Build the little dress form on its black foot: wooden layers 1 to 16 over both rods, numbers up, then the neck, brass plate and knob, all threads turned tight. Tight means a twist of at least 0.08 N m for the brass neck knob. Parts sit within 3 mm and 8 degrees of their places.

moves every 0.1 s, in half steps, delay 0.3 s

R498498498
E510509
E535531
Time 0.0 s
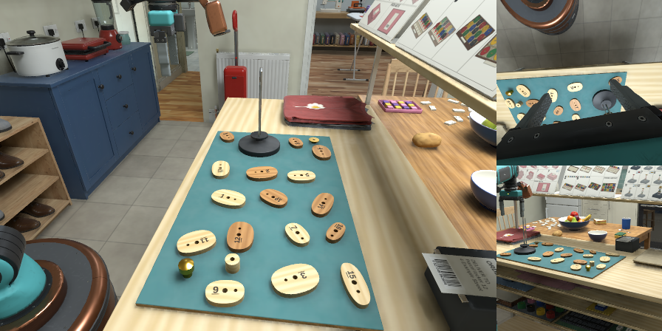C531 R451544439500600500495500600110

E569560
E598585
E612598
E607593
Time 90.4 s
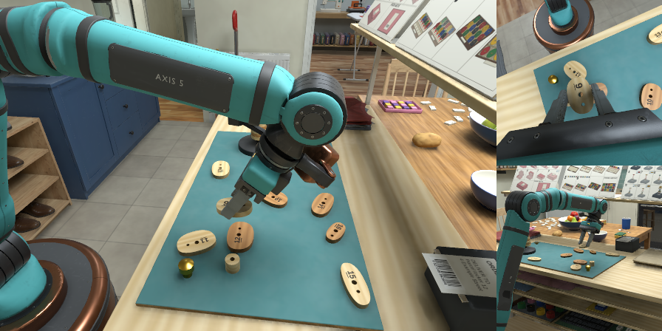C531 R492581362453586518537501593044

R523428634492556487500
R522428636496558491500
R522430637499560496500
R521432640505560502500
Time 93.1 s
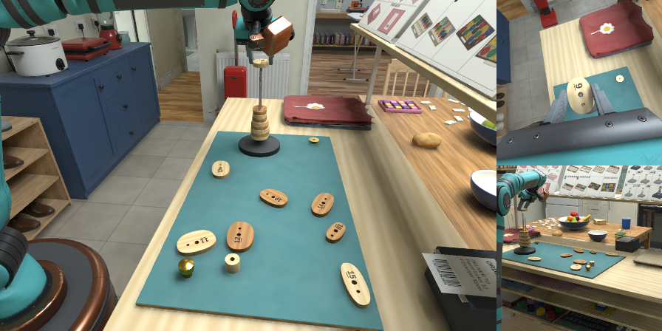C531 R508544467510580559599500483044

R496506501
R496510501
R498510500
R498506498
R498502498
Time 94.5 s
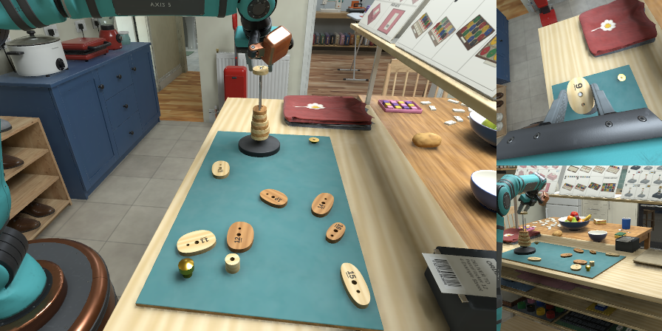C531 R508552467510580559599500483044

R496582498
R498568498
R498544498
R498528498
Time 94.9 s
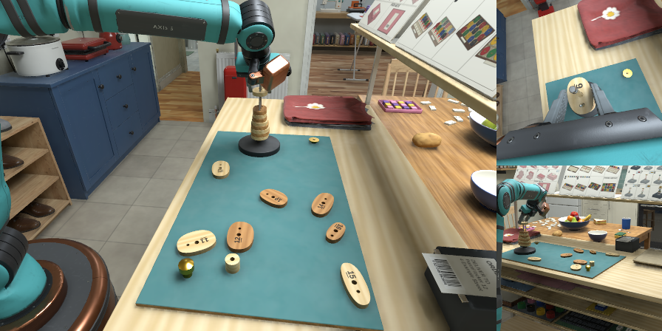C531 R508571467510580560599500483044

R498514498
R498506500500500500511
hold
hold
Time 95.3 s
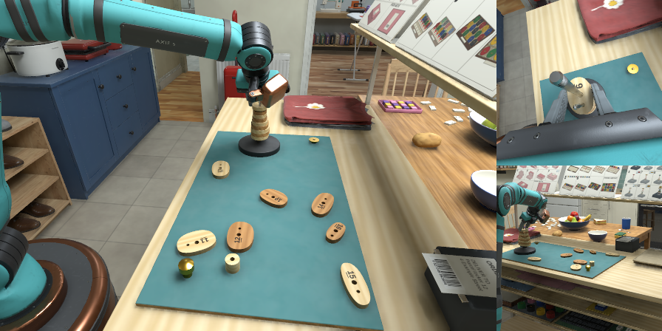C531 R508576467510580559599500483044

R498496498
hold
hold
hold
R497492479500492500500
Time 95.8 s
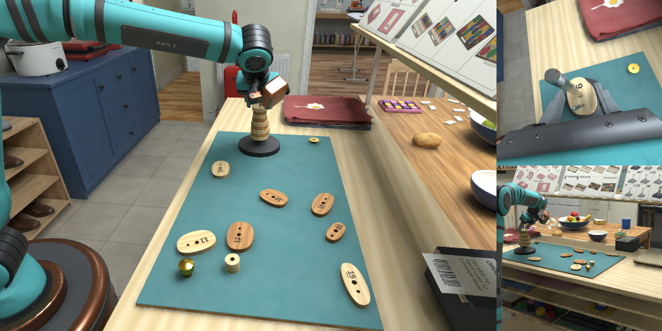C531 R508577467510580559599500483055

R495488459500478500500
R495492439498456500500
R496504432498438500500
R499516427496426501500
R500522427496420500500
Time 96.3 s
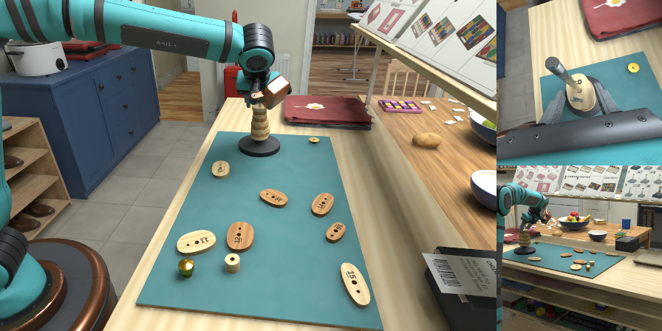C531 R508575461502580560600499497055

R500524425496416500500
R501528424497416500533
R504530419497416500500
R506534420499418498500
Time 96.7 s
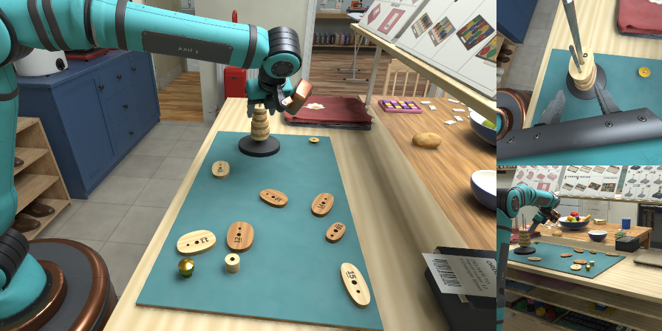C531 R508579449478582553592500539055

R508532420499418498500
R507532420497418499500
R508530419498416499500
R509528420498416496500
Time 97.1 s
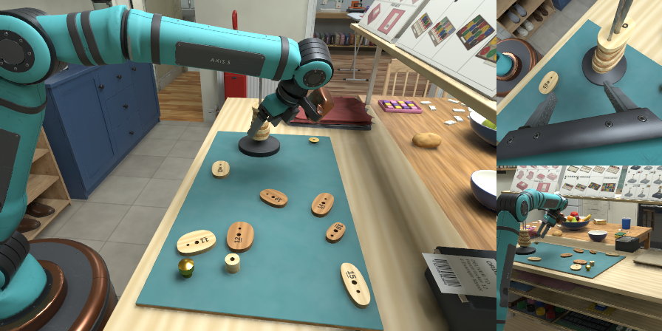C531 R509585434455583533558499581088

R510526422498416496500
R509524424498418498500
R510522428499418497500
R511518430499418497500
